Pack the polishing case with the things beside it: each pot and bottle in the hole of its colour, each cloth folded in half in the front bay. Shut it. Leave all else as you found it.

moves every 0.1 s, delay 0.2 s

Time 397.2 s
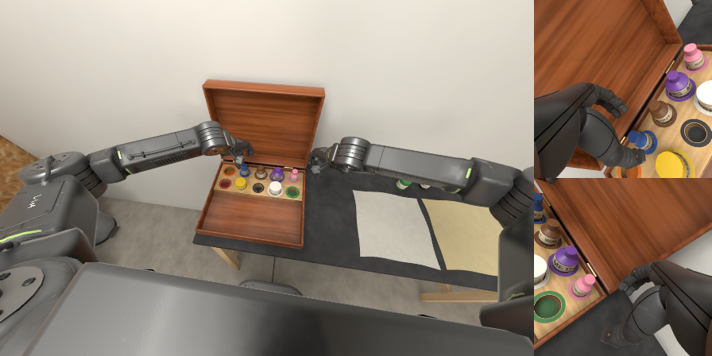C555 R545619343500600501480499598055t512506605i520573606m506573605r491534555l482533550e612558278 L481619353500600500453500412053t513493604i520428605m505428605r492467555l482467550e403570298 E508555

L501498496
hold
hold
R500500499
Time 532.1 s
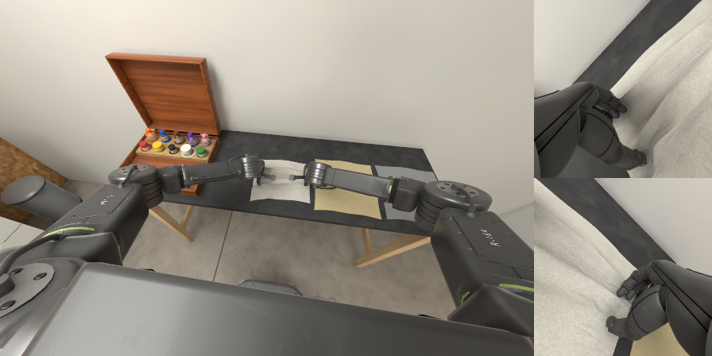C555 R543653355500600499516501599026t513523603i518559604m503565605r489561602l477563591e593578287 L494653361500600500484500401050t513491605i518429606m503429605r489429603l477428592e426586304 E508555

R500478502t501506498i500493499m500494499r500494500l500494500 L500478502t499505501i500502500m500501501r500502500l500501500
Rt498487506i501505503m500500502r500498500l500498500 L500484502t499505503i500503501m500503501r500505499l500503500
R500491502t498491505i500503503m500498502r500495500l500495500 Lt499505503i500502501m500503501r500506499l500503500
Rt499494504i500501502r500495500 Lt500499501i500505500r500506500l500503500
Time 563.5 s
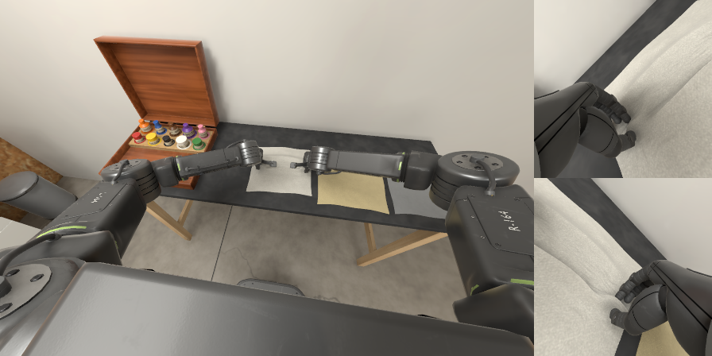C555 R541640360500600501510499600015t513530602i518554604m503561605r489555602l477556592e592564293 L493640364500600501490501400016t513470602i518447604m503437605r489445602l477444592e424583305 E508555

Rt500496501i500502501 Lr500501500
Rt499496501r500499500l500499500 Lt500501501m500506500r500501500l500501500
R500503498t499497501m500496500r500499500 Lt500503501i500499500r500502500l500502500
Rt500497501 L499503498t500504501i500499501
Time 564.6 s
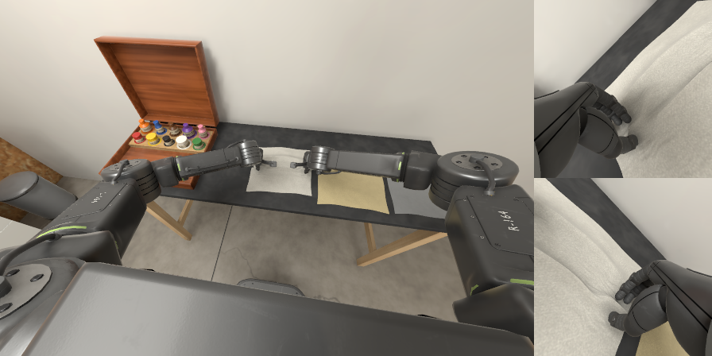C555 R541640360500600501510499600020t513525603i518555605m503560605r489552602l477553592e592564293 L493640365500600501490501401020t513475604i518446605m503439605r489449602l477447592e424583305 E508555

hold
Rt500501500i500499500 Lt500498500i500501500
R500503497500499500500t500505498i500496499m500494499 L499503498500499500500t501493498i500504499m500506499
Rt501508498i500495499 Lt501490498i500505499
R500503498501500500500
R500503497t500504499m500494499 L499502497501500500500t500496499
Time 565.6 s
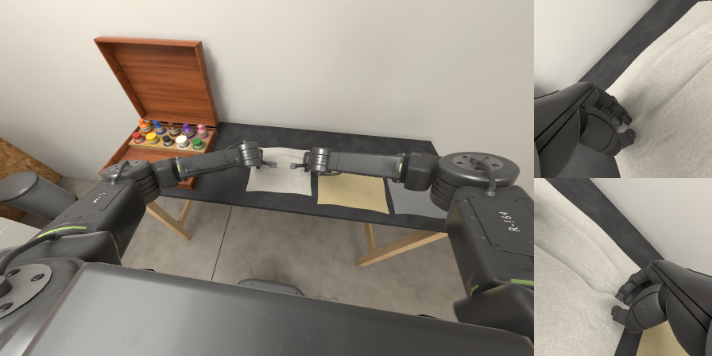C555 R541640360501600503509497600007t514534602i518550604m503558605r489551602l477552592e593564292 L493640364500600503490503401010t514468602i518449604m503441605r489449602l477447592e424583305 E508555

Lm501505500
R500503497t500501500m501495500r500499500 Lt500498499i500502500r500501500l500501500
Ri500499500l500499500
R500504498t500501500 Lt500497499m500505499
Rt500502500m500494499r500499500 Lr500501500l500501500
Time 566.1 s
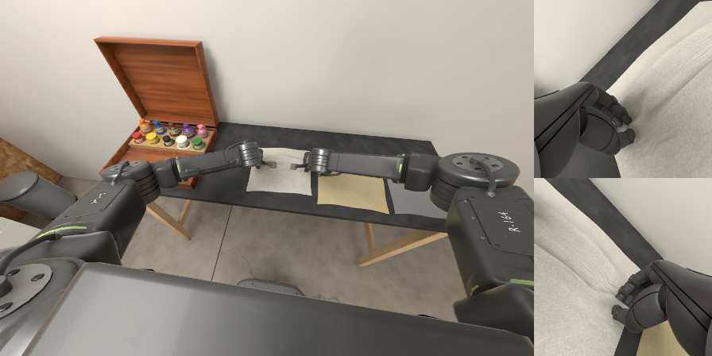C555 R541640360501600503509497600005t514535602i518549604m503557605r489549602l476551592e593564292 L493640365500600503490503401009t514468602i518450604m503442605r489450602l477448592e424583305 E508555

Ri500498500l501499500 Lm500505499
R500503497m500494499r500499500
Rt500502499i500498499r500499500l500499500
Rt500503499i500498499m500494499r500499500l500499500
R500503497r500499500l500499500
hold
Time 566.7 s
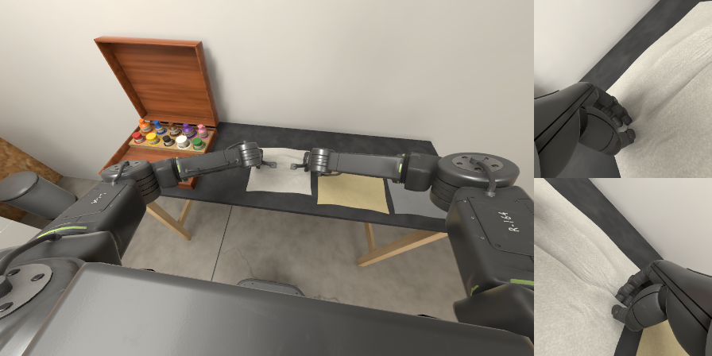C555 R541640360501600503509496600004t514535602i518548604m503556605r489547602l477549592e593564292 L493640365500600503490503401009t514468602i518450604m503442605r489451602l477450592e424583305 E508555

hold
Rt501508497i499495499m501492499 Lt501492497i499505498m501507498
Rt502517492i499490496m501490497 L499502498t502483492i499510496m501509497
R500503497t502519490i499488495m501489497 Lt502480491i499512496m501510497
Rt502519490i500487495m500490497r500499500l500499500
L499501498500500500500m500507498r500501500l500501500
R500502498m500492497r500498500l500498500 Lt501482491i500512496m500507498r500502500l500502500
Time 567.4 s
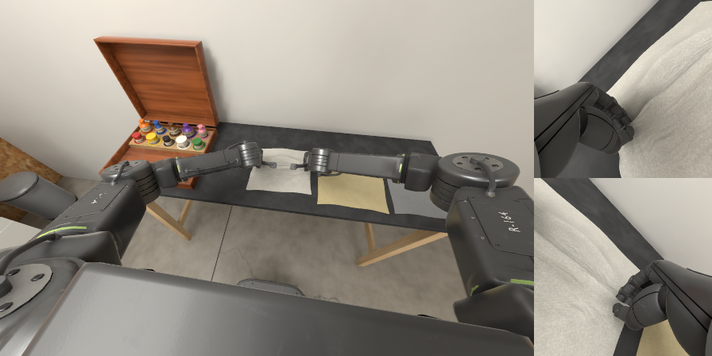C555 R541640360501600503509497600000t514538602i517549604m504551604r489547602l477549592e593564292 L493640364500600503490503401002t515464601i517452603m504447604r489451602l477450592e424583305 E508555

Rt502519490i499486494m500491497 Lm500507498l500502500
Lt501481490i500513495m500507498r500502500l500502500
Ri498485494r500499500l500499500 L500503498i500514495r500502500l500502500
Rt502520490l500499500 Lt501481490m500506498
Rm501491497r500499500 Lm500506498
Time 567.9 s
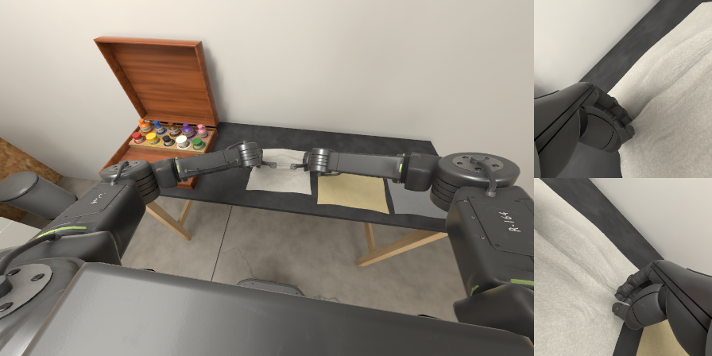C555 R541640360500600503509497600000t515538602i519548605m503550605r489545602l477546592e593564292 L493640364500600503490503401000t515464602i518452604m504450604r489453602l476452592e424583305 E508555

Rt502520489l500499500 Lt502483491i497514494r500501500l500501500
Rr500499500 Lm500507498
Ri498484493l500499500 Lt502483491i497515494r500501500
hold
Rt502520489 Lt504482491r500501500l501501500
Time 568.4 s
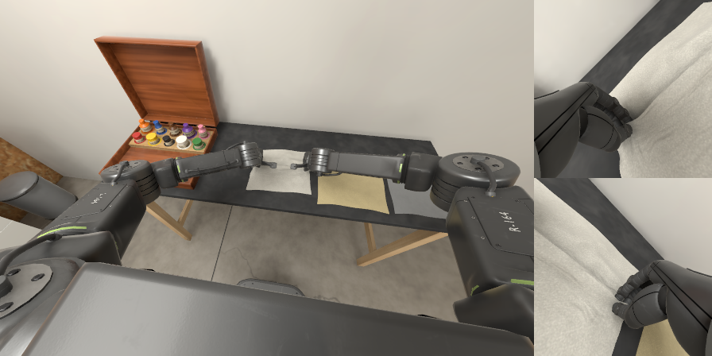C555 R541640360500600503509497600000t514538602i518549605m504550605r489543602l477545592e593564293 L493640365500600503490503401000t513461601i518452605m503451604r489455602l476454592e424583305 E508555

Li500516493r500502500
Lm501507498
Li501517493l500501500
L498503499t505481490
hold
R500501498 L498501499
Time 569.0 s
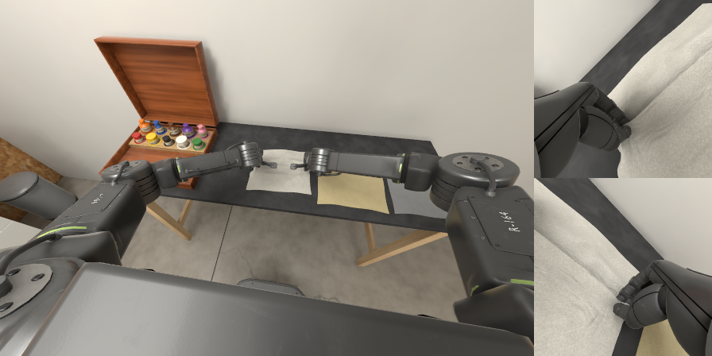C555 R541640360500600503509497600000t513538602i516549605m504550605r490543602l477544592e593564293 L494640364500600503490503401000t511461601i514451605m503452604r489457602l477455592e424584305 E508555

R500499498m500491496 L498499499
R500497498 L498497499
R500493498 L498493499
R501489498 L498490499r500501500
R501486499 L499486499m501507497
R501485499 L500485499l500501500
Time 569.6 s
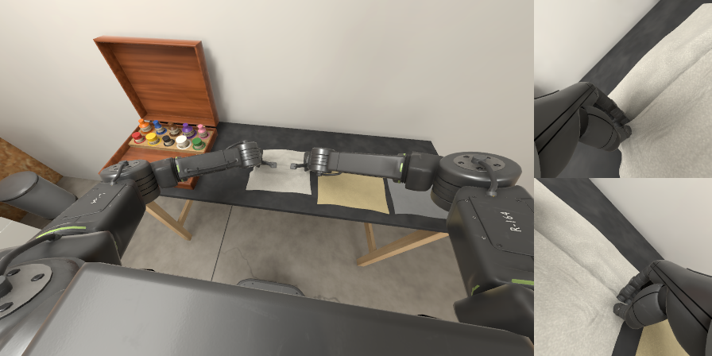C555 R541640360500600503509497600000t513538602i515549605m503549605r489543602l477544592e593564292 L493640364500600503490503401000t511461601i514451605m503452604r489457602l477455592e424583305 E508555

R500484499 L500483499i502518493
R500483499 L500483499
R500482499 L499482499
R500485499 L499486499t503480489
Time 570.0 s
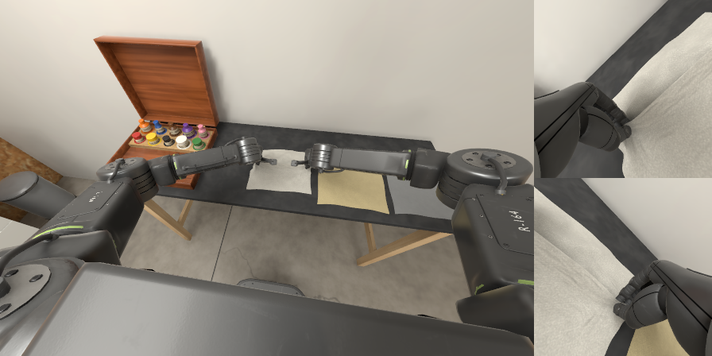C555 R541635360500600503509497600000t513538602i515549605m503549605r490543602l477544592e594561292 L493635364500600503490503401000t512461601i515451606m503453604r489458602l477456592e423582305 E508555

Li499518492r500501500
hold
L500498499
Lm500506498
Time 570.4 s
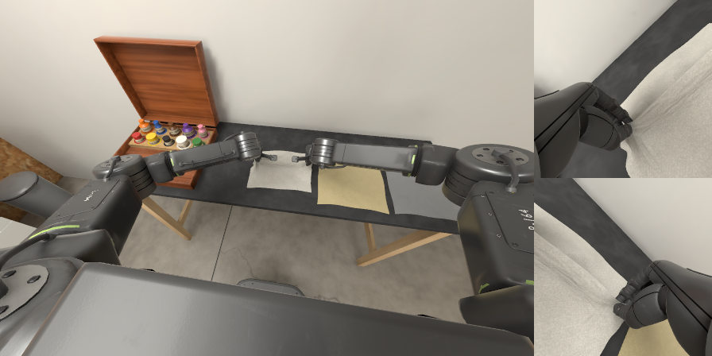C555 R541631360500600503509497600000t513538602i515549605m503549605r490543602l477544592e595559292 L493631364500600503490503401000t513461601i517452606m504454604r489458602l477456592e422580306 E508555

hold
hold
Ll500501500
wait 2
R500495499 L500495499
R500489499 L500490499
R500478499500501500500 L500479499
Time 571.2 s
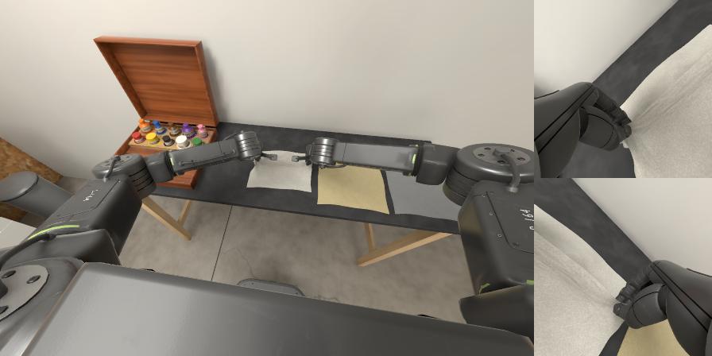C555 R541631360500600503509497600000t513538602i515549605m503548605r490543602l477544592e595559292 L493630364500600503490503401000t512461601i516452606m503454604r489459602l477457592e422580306 E508555

R500469499 L500471499e497484506
R500462499500501500500 L500464499e496473510
R500459498500501500500 L500460499499501500500e495465512
R499458496 L500459497e495462512
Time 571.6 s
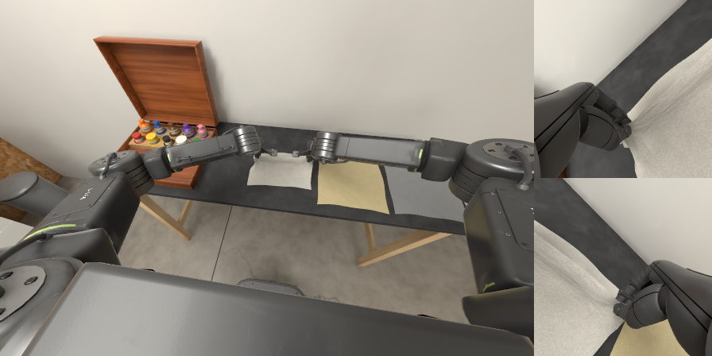C555 R541624360500600503510497599000t513538602i515549605m503548605r490543602l477544592e596556292 L493624364500600503490503401000t512461601i516452606m503454604r489459602l477457592e422578307 E508555

R499459493499501500500 L499460495e495462510
R498461486499501500500 L498462489499501500500e493463507
R497465479 L498464483e491465504
R496471471499502500500 L497469475499501500500e489468501
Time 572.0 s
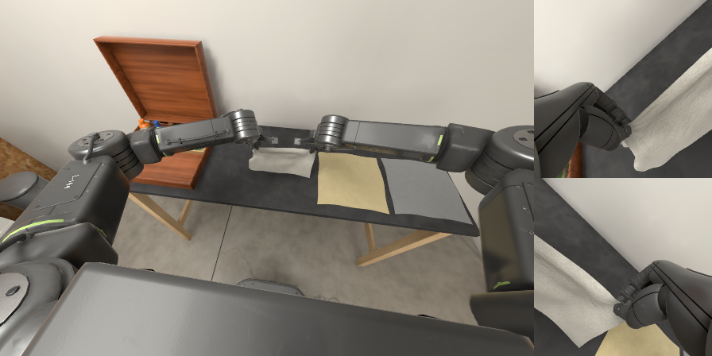C555 R541612359500600502511498599000t513538602i515549605m503548605r490543602l477544592e598549291 L493612363500600502490502401000t512461601i516452606m503454604r489459602l477457592e420567310 E508555

R496477466e509481492 L496475469e489470499
R495482462e507474493 L495481465499502501500e487470498
R495486461499501500500e504468493 L495484463e489468496
R495488462e501467494 L495487465498502500500e491469497
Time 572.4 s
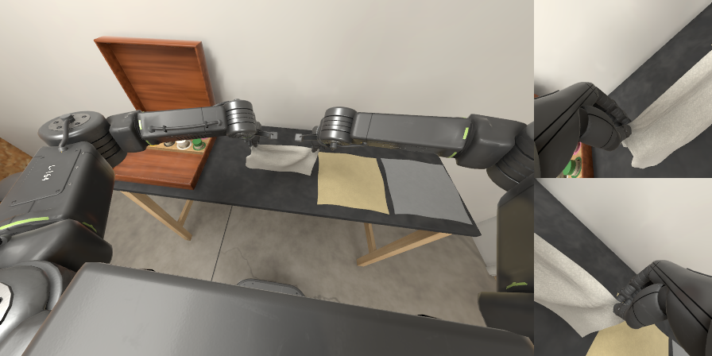C555 R540603350500600502512498599000t513538602i515549605m503548605r490543602l477544592e601544289 L492603356501600502489502401000t512461601i516452606m503454604r489459602l477457592e416557311 E508555

R496489466499501500500e500470494 L496489468e493472498
R497492473e499478496 L497491475e496477497
R498494481499501500500 L498494482e497483498
R499497489 L499496490
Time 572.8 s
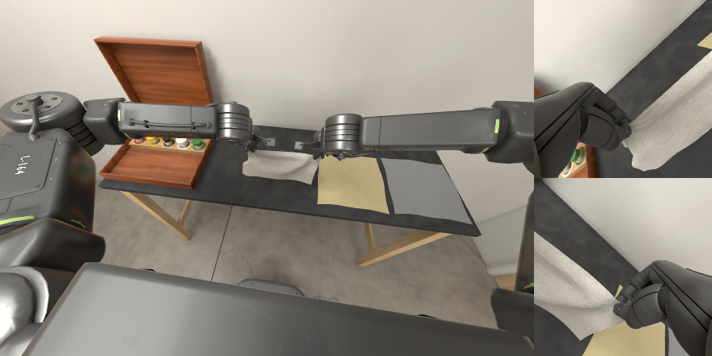C555 R538599339500600502513498599000t513538602i515549605m503548605r490543602l477544592e603534287 L491599346501600501487501401000t512461601i516452606m503454604r489459602l477457592e413547310 E508555

L499498494
R500499497499500500500
hold
hold
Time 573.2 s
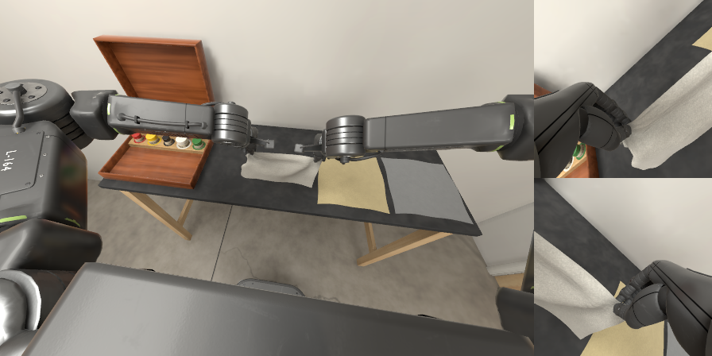C555 R538597336500600501514499599000t513538602i515549605m503548605r490543602l477544592e603530286 L491597343501600500487500401000t512461601i516452606m503454604r489459602l477457592e412542309 E508555

hold
hold
hold
hold
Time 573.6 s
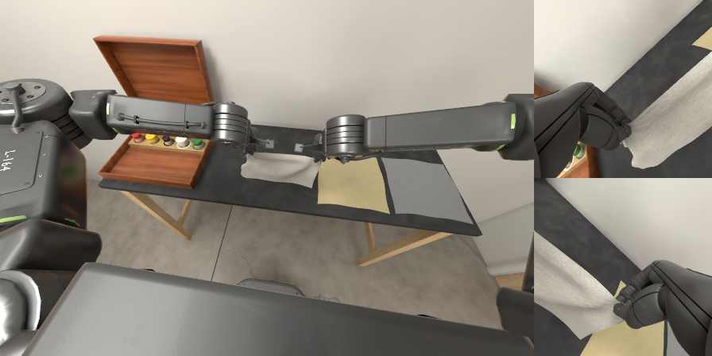C555 R538597336500600500514500599000t513538602i515549605m503548605r490543602l477544592e603530286 L490597342501600500487500401000t512461601i516452606m503454604r489459602l477457592e412542309 E508555

hold
hold
hold
hold
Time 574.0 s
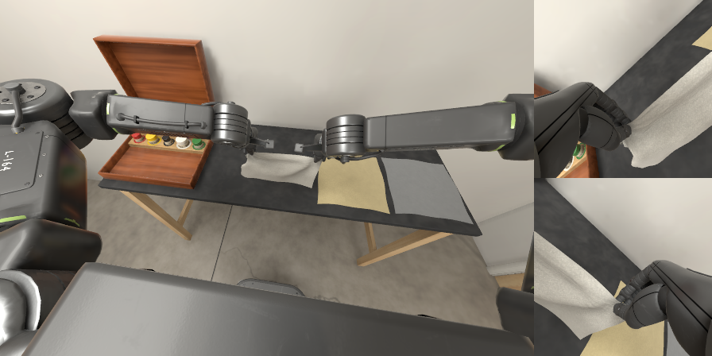C555 R538597336500600500514500599000t513538602i515549605m503548605r490543602l477544592e603530286 L490597342500600500487500401000t512461601i516452606m503454604r489459602l477457592e412542309 E508555

B500501500
B500505500
B499512500
B498521500
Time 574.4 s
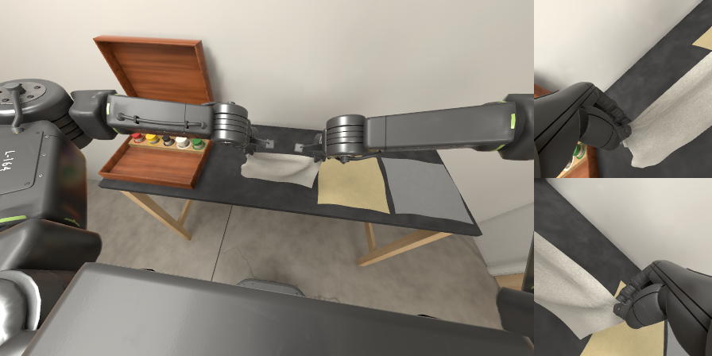C555 R538597336500600500514500599000t513538602i515549605m503548605r490543602l477544592e603530286 L490597342500600500487500401000t512461601i516452606m503454604r489459602l477457592e412542309 E508555

L497500499500500500500 B498529500
L496499499 B497537500
B497543500
B496550500
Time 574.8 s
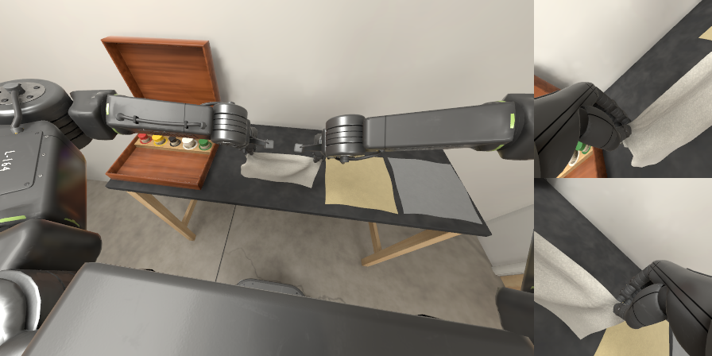C555 R537597336500600500514500599000t513538602i515549605m503548605r490543602l477544592e603530286 L490597343500600500487500401000t512461601i516452606m503454604r489459602l477457592e413542309 E508555

B496555500
B495560500
B495564501
L498500499 B495567501
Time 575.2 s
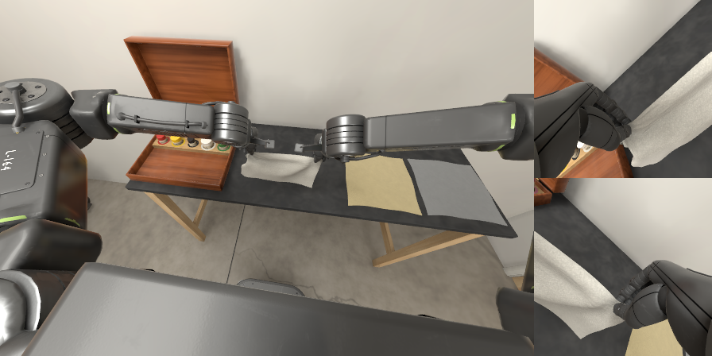C555 R538597336500600500514500599000t513538602i515549605m503548605r490543602l477544592e605530286 L490597342500600500487500401000t512461601i516452606m503454604r489459602l477457592e415542309 E508555

B495570500
B494571500
B494572500
B494571501
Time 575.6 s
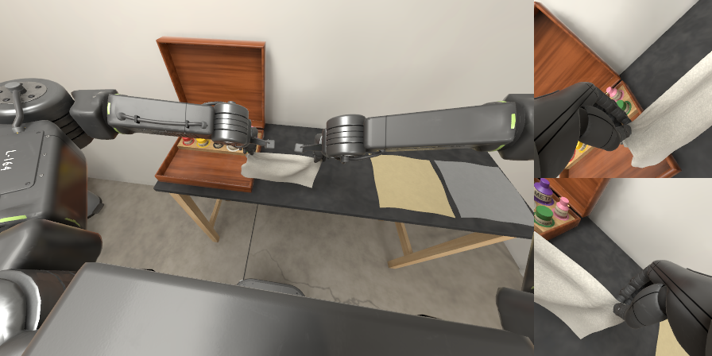C555 R538597336500600500514500599000t513538602i515549605m503548605r490543602l477544592e606530286 L491597342500600500487500401000t512461601i516452606m503454604r489459602l477457592e416542309 E508555

B495569500
B495566500
B495563500
B495559500
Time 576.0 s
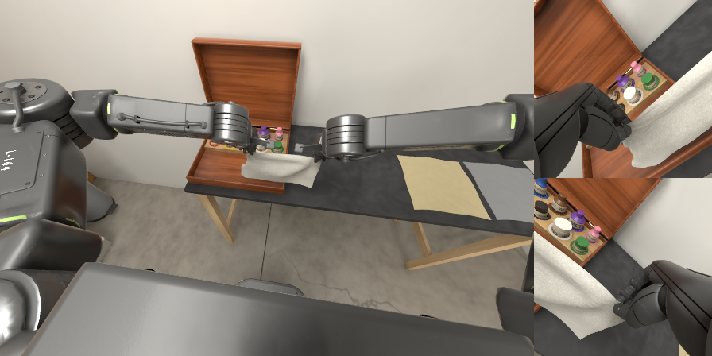C555 R538597336500600500514500599000t513538602i515549605m503548605r490543602l477544592e607530286 L491597343500600500486500401000t512461601i516452606m503454604r489459602l477457592e416542309 E508555

B496554500
B497549500
B497542501
B497535500
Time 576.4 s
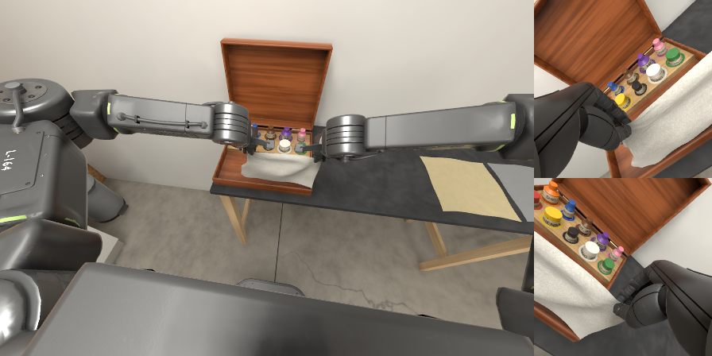C555 R538597336500600500514500599000t513538602i515549605m503548605r490543602l477544592e606530286 L491597343500600500486500401000t512461601i516452606m503454604r489459602l477457592e415542309 E508555

B498527500
B498519500
B499511500
hold
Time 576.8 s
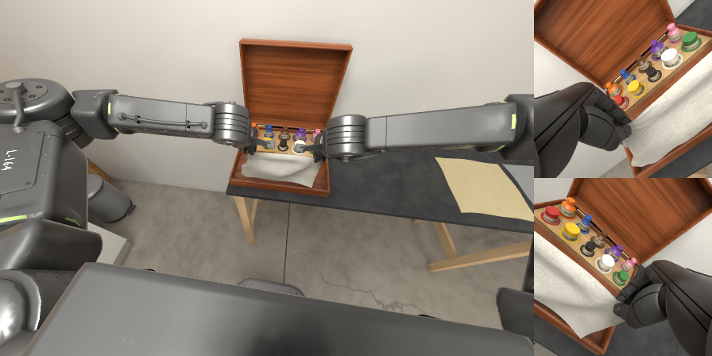C555 R539597336500600500514500599000t513538602i515549605m503548605r490543602l477544592e605530285 L491597342500600500486500401000t512461601i516452606m503454604r489459602l477457592e414542309 E508555

hold
hold
hold
hold
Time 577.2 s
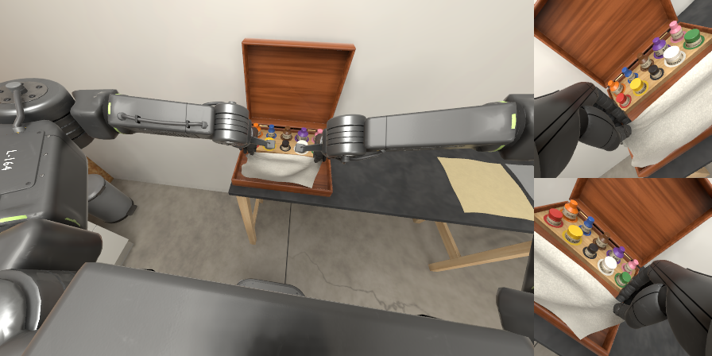C555 R538597336500600500514500599000t513538602i515549605m503548605r490543602l477544592e603530286 L491597343500600500486500401000t512461601i516452606m503454604r489459602l477457592e412542309 E508555

hold
hold
hold
hold
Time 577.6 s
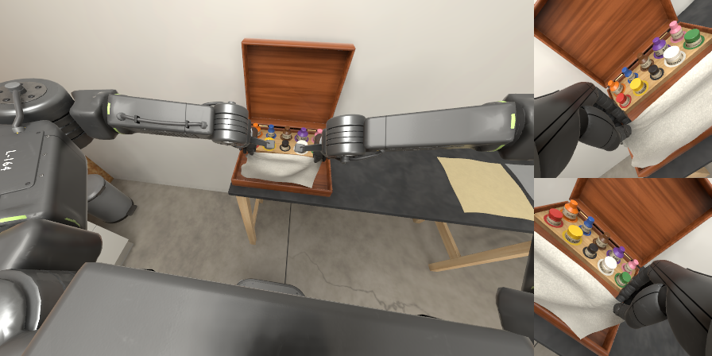C555 R538597336500600500514500599000t513538602i515549605m503548605r490543602l477544592e603530286 L491597342500600500487500401000t512461601i516452606m503454604r489459602l477457592e412542309 E508555

hold
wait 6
R500500496 L500500496
R499500493499500500500e498494500 L499500493499500500500e501494500
R499502486498500500500e497488499 L499502486498500500500e501489499
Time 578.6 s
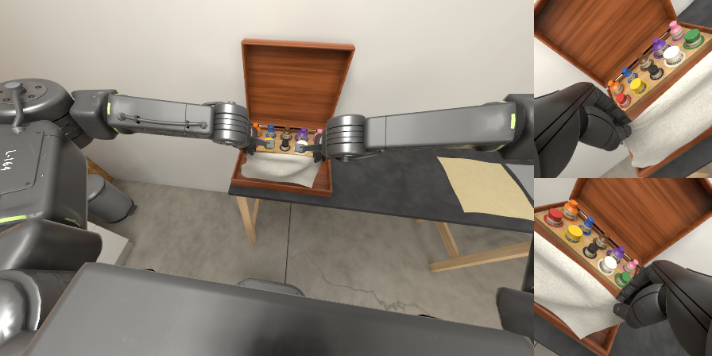C555 R538597336500600500514500599000t513538602i515549605m503548605r490543602l477544592e603530286 L491597342500600500487500401000t512461601i516452606m503454604r489459602l477457592e412542309 E508555

R498503480496500501500e498488498 L498503480497500501500e501484499
R498505476495500501500 L498505475496500501500e501482499
R498508475494500501500 L498508475495501501500e502483499
R499514480495500500500 L498513480495500501500e504492501
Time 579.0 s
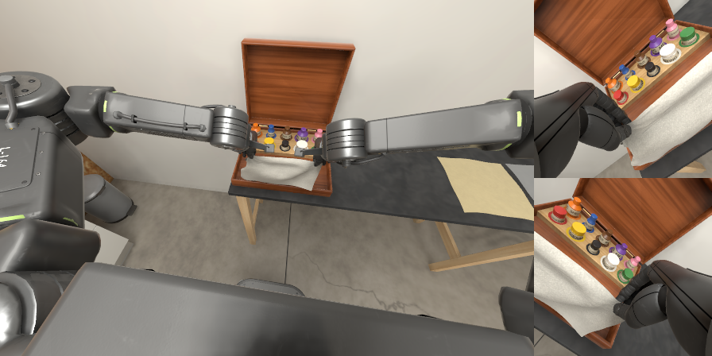C555 R538598332500600498514502599000t513538602i515549605m503548605r490543602l477544592e602528285 L490598338500600498486498401000t512461601i516452606m503454604r489459602l477457592e412539309 E508555

R500519486495500500500 L499519486495500501500e504501503
R500523495496500500500 L499523495495500501500e505508504
R500524502496500501500 L500524502
R501523509497500501500 L501523509497500500500
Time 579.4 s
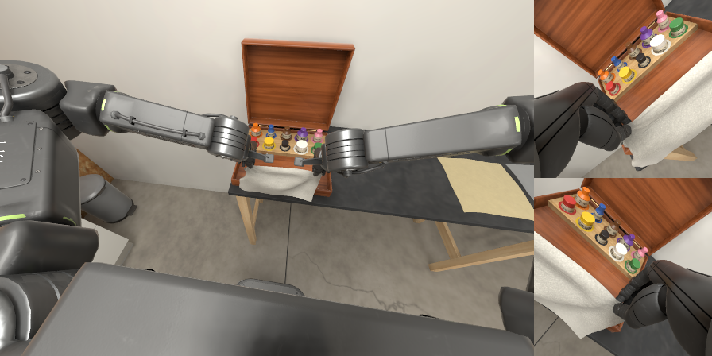C555 R537603326499600492514508599000t513538602i515549605m503548605r490543602l477544592e602528286 L490602333499600493486493401000t512461601i516452606m503454604r489459602l477457592e413536309 E508555

R502520515 L502521514498500500500
R503518518498500500500e497517506 L502518518498500500500
R503516520e497517506 L503516520
R503515521498500500500 L503515522499500500500
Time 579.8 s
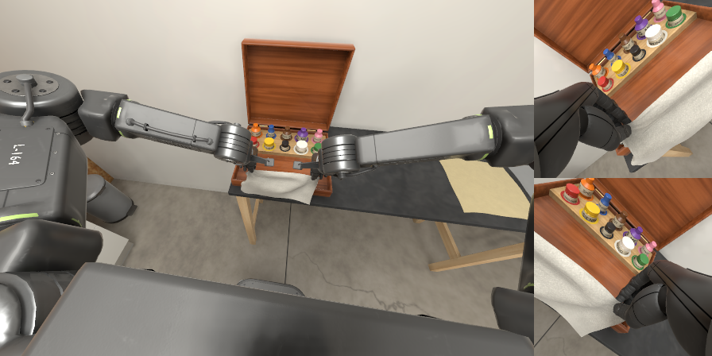C555 R538610329499599489514511598000t513538602i515549605m503548605r490543602l477544592e601532287 L490610335499599489486489402000t512461601i516452606m503454604r489459602l477457592e415540310 E508555

R503515522 L503515522499500500500
R503515522 L503515522499500500500
R503515522 L502515522
R503514522500500500500 L503515522
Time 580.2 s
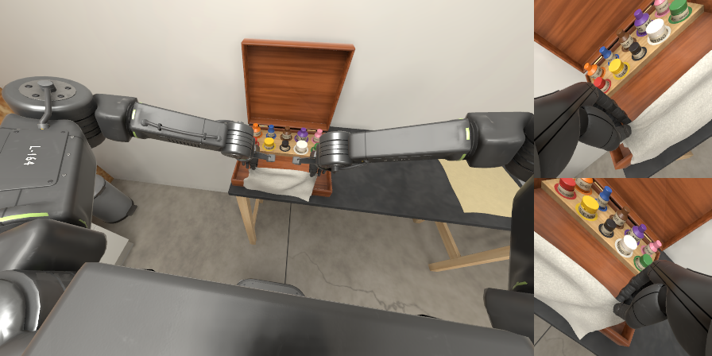C555 R538615336499599487514513598000t513538602i515549605m503548605r490543602l477544592e600537289 L491615342498599487486487402000t512461601i516452606m503454604r489459602l477457592e417543312 E508555

R503514522 L503514522500500500500
R504515521 L503514522e512506505
R503515521 L503514521
R503515521 L503514521
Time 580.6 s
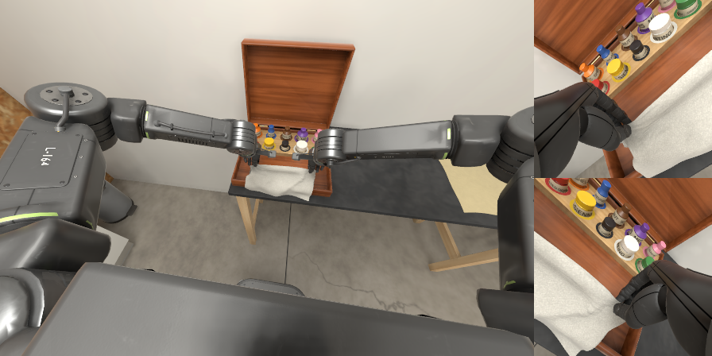C555 R539620343499599486514514598000t513538602i515549605m503548605r490543602l477544592e598540291 L492620349498599486486486402000t512461601i516452606m503454604r489459602l477457592e420545313 E508555

R503514522 L503514522
R503514522 L503514522
R503514522 L502514522
R503514522 L503514522
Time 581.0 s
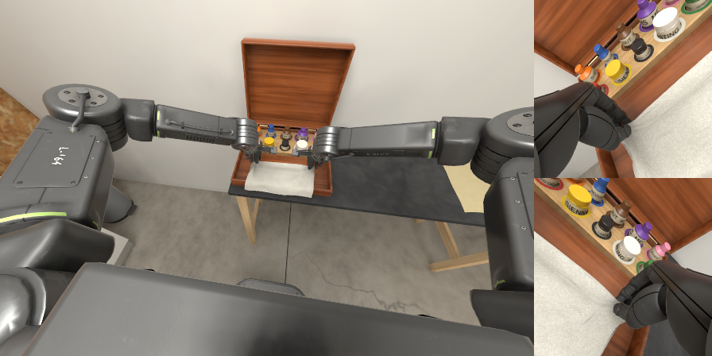C555 R540624350499599486514514598000t513538602i515549605m503548605r490543602l477544592e595543293 L493624356498599486486486402000t512461601i516452606m503454604r489459602l477457592e424547315 E508555

R503514522 L503514522
R503514522 L503514522
R503513522 L503513522
R503514518 L502514519e516509503
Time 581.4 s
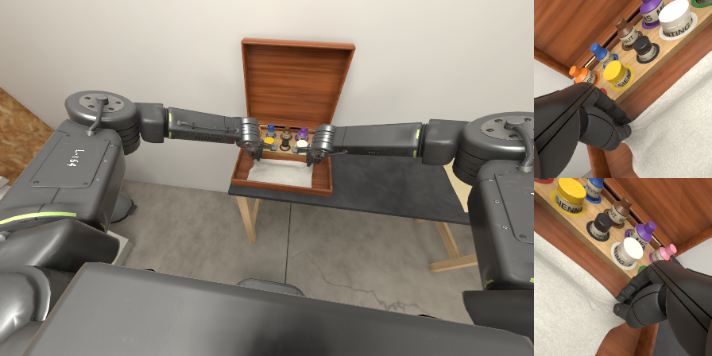C555 R541628357499599486514514598000t513538602i515549605m503548605r490543602l477544592e591547295 L494628364498599486486486402000t512461601i516452606m503454604r489459602l477457592e428550316 E508555

R502514515 L502514515
R502512509 L501513509
R501509505 L501510504
L500505502
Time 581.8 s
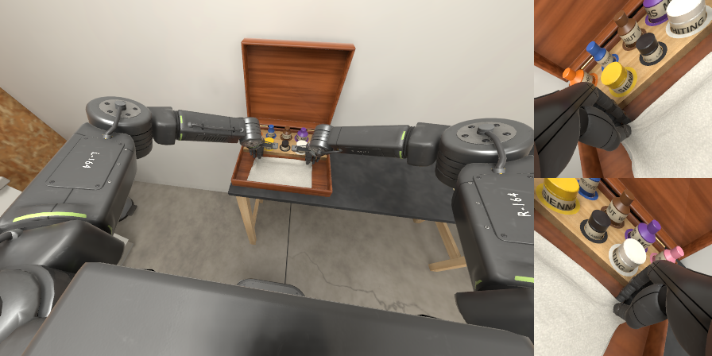C555 R542634363499599486514514598000t513538602i515549605m503548605r490543602l477544592e587551297 L495634370498599486486486402000t512461601i516452606m503454604r489459602l477457592e432554317 E508555

R500502500
hold
hold
hold
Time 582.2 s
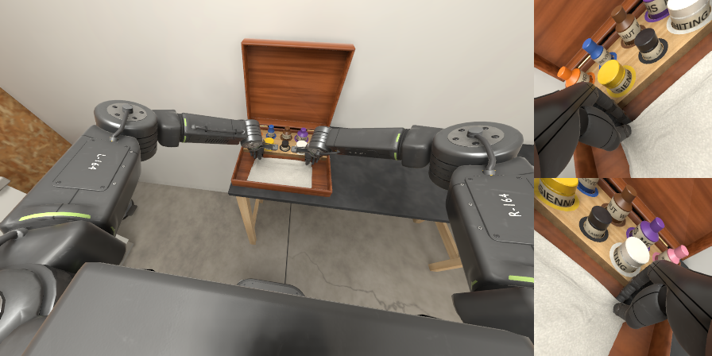C555 R542636364499599486514514598000t513538602i515549605m503548605r490543602l477544592e586553298 L495636371498599486486486402000t512461601i516452606m503454604r489459602l477457592e434556317 E508555

Rt503518491i501485494m501493497r500501500l500501500 Lt504483492i501516493m501504498r500499500l500499500
Rt501505497i502493497m501499499r500506500l499506500 Lt502496498i502507497m501499499r500493500l499494501
Rt500491502i502503500m501505500r500510500l500508500 Lt501511502i502497499m500493500r500488501l500488500
Rt500485502i502506500m500507500r500508500l500510500 Lt500516503i500494499m500492500r501491500
Rt499484503i501508501m500507501r500508500 Lt500518504i500492500m500492501r500492500
Rt500491501i500504500m500503500l501505500 Lt500510502i500495501m500496501l500495500
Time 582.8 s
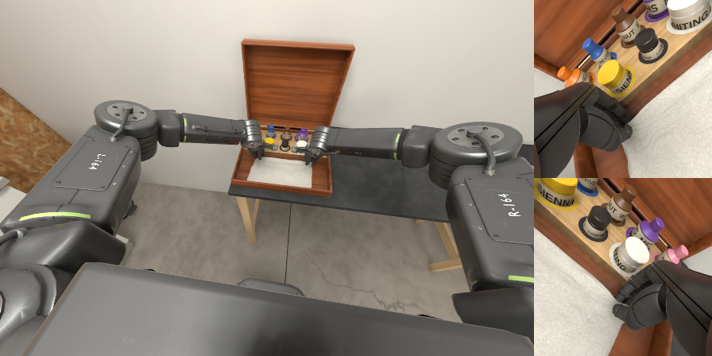C555 R542636364499599487514514598003t513534603i517550605m504551605r489550602l476551592e586553298 L495636371498599487486486402002t513465602i518451605m503450604r489450603l476449592e434556317 E508555

Rt500497500i500501500m500501500r500503500 Lt500503500
hold
Rt500501500 Lt500499500
R500500499 L500500499
R500500500 L500500500
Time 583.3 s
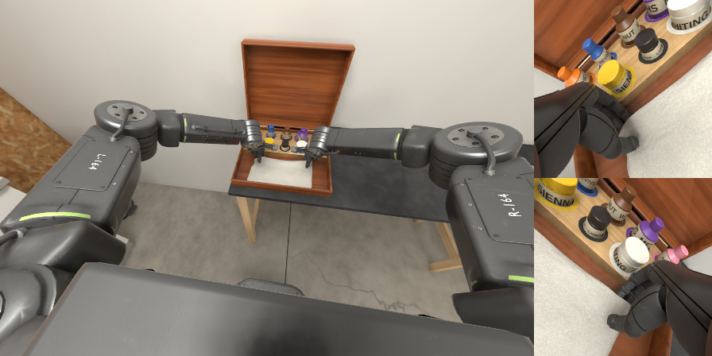C555 R542636364499599487514514598020t513523604i518555605m503556605r489556602l477557592e586553298 L495636371498599487486486402020t513477604i518444606m503444605r489445603l476443592e434556317 E508555

hold
R500499500 L500499500
R500499500 L500499500
R500498500 L500498500
R500495501 L500495501
R500492500 L500492501
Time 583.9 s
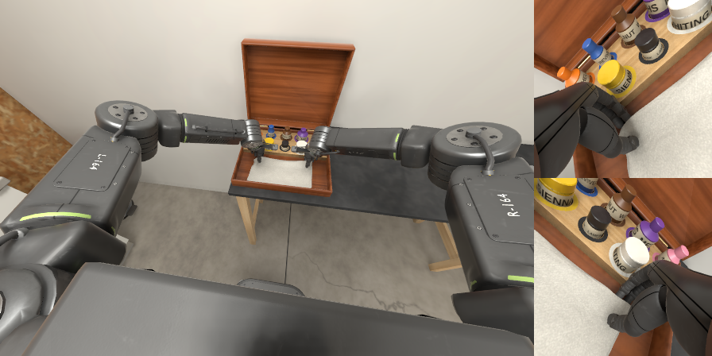C555 R542636365499599487514514598019t513524604i518555605m503556605r489556602l477557592e586553298 L495636371498599486486486402020t513477605i518444606m503444605r489445603l476443592e434556317 E508555

R500487500 L500487501
R500483499501500500500 L500482499501500500500
R500477499502500501500 L500477498503500500500
R500472497505500500500 L500472497505500500500
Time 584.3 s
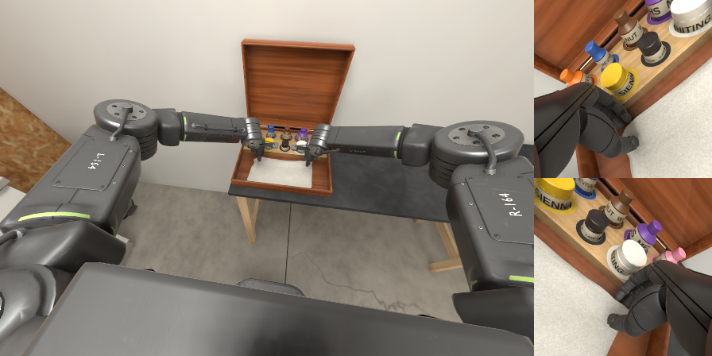C555 R542634365499599487514514598019t513524604i518555605m503556605r489556602l477557592e586552298 L495634372498599487486486402020t513477605i518444606m503444605r489445603l476443592e434555317 E508555

R500467496507500500500 L500467496507500499500e490483499
R500466495508500499500e510479495 L500466495508500499500e489481498
R500468495509500499500 L499468494509500499500
R500475495508500499500 L499475495508500499500
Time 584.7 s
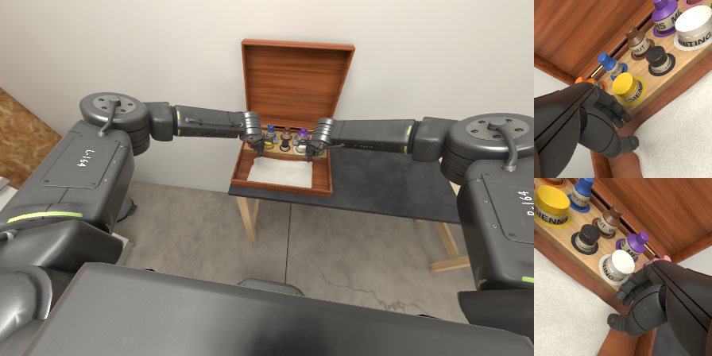C555 R542626365498600491514510599019t513524604i518555605m503556605r489556602l477557592e589548297 L495626372499600491486491401020t513477605i518444606m503444605r489445603l476443592e431551317 E508555

R500485496
L500493498
hold
hold
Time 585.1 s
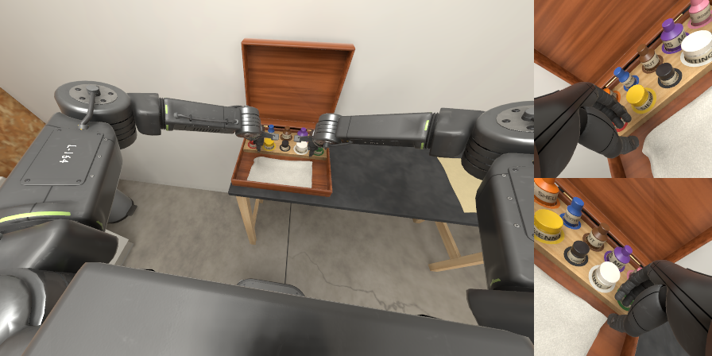C555 R542618364499600499514501599019t513524604i518555605m503556605r489556602l477557592e592542295 L495618371500600499486499401020t513477605i518444606m503444605r489445603l476443592e428546316 E508555

hold
hold
B500499500
B500495500
L500499499 B500489500
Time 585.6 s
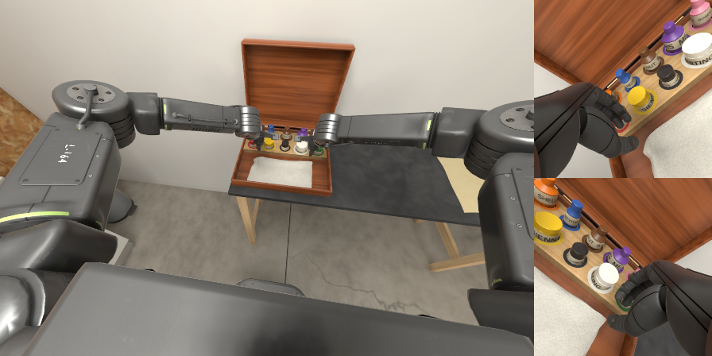C555 R542617364499600500514500599019t513524604i518555605m503556605r489556602l477557592e592542295 L495617371500600500486500401020t513477605i518444606m503444605r489445603l476443592e427546316 E508555

B500483500
B500477500
B501471500
B501466500
